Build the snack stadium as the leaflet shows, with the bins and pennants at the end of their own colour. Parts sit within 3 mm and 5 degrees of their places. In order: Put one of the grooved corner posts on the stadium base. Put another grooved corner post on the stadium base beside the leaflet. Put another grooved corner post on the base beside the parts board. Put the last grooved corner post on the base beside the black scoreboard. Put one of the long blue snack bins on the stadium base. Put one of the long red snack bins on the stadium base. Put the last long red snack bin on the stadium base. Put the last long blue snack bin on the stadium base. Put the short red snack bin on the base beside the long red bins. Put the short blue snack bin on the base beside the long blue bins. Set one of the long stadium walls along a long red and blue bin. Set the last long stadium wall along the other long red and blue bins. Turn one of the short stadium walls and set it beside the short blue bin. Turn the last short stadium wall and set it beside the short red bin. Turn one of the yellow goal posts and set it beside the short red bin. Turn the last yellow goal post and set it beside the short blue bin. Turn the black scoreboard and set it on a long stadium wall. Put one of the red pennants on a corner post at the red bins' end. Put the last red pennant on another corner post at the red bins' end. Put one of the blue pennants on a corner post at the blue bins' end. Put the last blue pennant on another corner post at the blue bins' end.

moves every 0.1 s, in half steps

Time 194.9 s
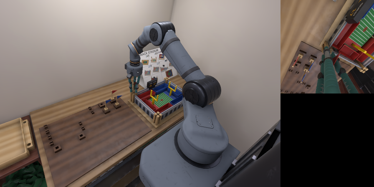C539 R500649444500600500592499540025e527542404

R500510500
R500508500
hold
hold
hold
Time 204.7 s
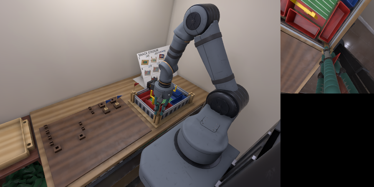C539 R538650395499600499591501541025e553523378

hold
hold
R500502500498500499514
hold
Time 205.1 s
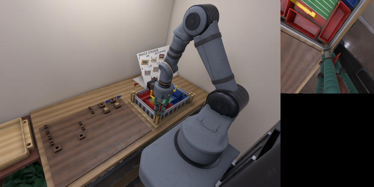C539 R538651395499600499591501541025e552523379

R500502500500500500500
hold
hold
hold
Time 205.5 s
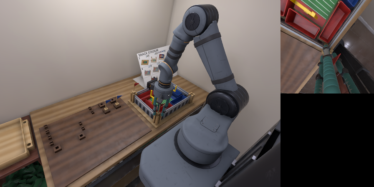C539 R538651395499600499591501541039e552523379

hold
hold
R500474500
R500446500
R498418499
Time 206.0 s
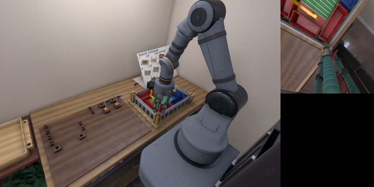C539 R538643395499600499591501541039e555519375

R492400501
R464410509
R429434519498500499506
R401468527
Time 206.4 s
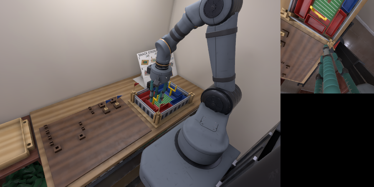C539 R528625398499600499591501541041e558511367

R385494531
R380506530501502498500
R382510528
R383512530
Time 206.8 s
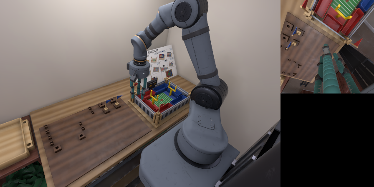C539 R503627404500600499591500540045e540516375

R383514530e416542531
R383516530502502501500
R383518530
R383520530
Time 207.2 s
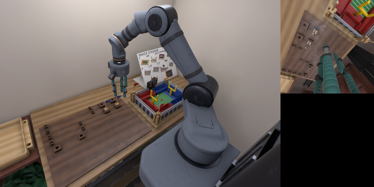C539 R477630411501600499592500539045e520526382

R383524530
R392532529503500503500
R406540525
R443546515
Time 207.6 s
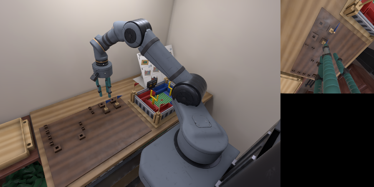C539 R456638416501600499592500539045e501538387

R478546508
R497528503
hold
hold
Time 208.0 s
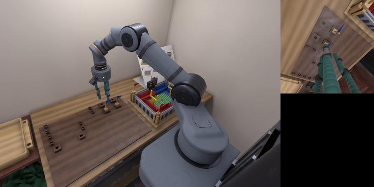C539 R454642417500600500592500539045e498543388

hold
R500520500500502500500
R500542500
R500556500
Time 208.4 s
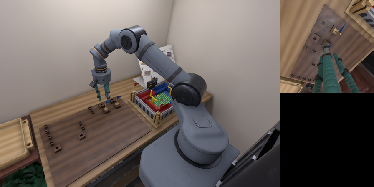C539 R454648417500600500592500539045e497545388

R500562500
R500564500
R500560500e494546508
R500550500e495538506
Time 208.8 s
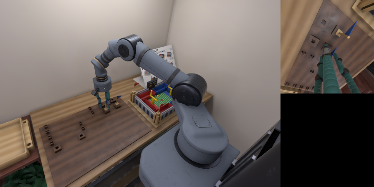C539 R454662416500600499592500539045e494554390

R502538501e496524505
R500528500e497518503
R500520500
R500510500
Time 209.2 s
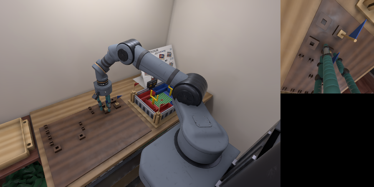C539 R454668417500600500592500539045e494559391

hold
hold
R500500500500502500473
hold
hold
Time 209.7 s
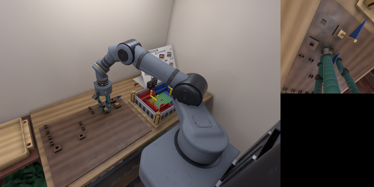C539 R454668417500600500593500538040e494559391

hold
hold
hold
hold
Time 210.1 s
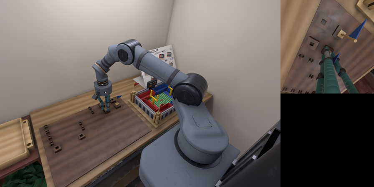C539 R454668417500600500593500538025e494559391

R500500500500500500492
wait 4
R500484500
R500464500
R502444501
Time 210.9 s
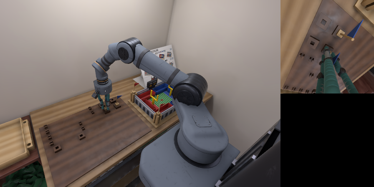C539 R454664417500600500593500538025e494556390

R503428503
R509404505
R515384510
R532380522500498497500
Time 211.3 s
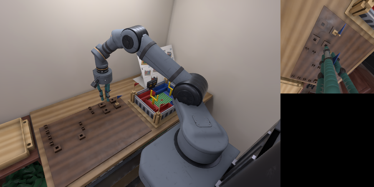C539 R456644418499600500593501538025e500543388

R550390534
R571412549
R587434561498500499500
R597456569
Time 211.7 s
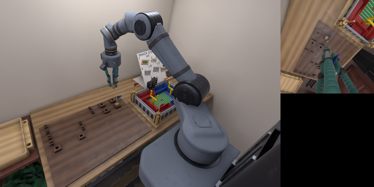C539 R471624428500600501592500539025e512531390

R597474569e564494530
R578488556
R554496538500498497500
R527498518
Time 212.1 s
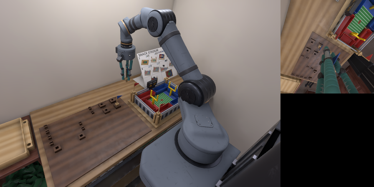C539 R488620440500600500592500539025e523530396

hold
hold
B500499500
B500493500
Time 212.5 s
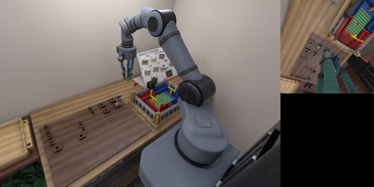C539 R489620440501600500592499539025e523530396

B500481500
B500466500
B500454500
B500446500
